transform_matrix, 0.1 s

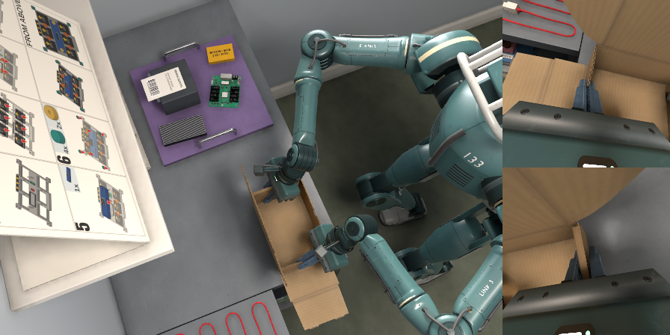R 558 -99 848, 47 2 -88, 5 -100 0, 14. L 527 110 862, 68 3 -73, 5 -100 0, 3. Base. Camera 688 388 2301, -7 -37 -93, -95 30 -4
right matrix: 0.881 0.046 0.471 0.558 0.042 -0.999 0.018 -0.099 0.471 0.004 -0.882 0.848; gripper: 0.014
left matrix: 0.732 0.046 0.680 0.527 0.034 -0.999 0.031 0.110 0.681 0.000 -0.733 0.862; gripper: 0.003
base: 0.000 0.000 0.000

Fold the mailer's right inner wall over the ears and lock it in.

right matrix: 0.870 0.045 0.490 0.561 0.044 -0.999 0.015 -0.100 0.491 0.008 -0.871 0.838
left matrix: 0.740 0.046 0.671 0.527 0.032 -0.999 0.033 0.110 0.672 -0.003 -0.741 0.857; gripper: 0.016
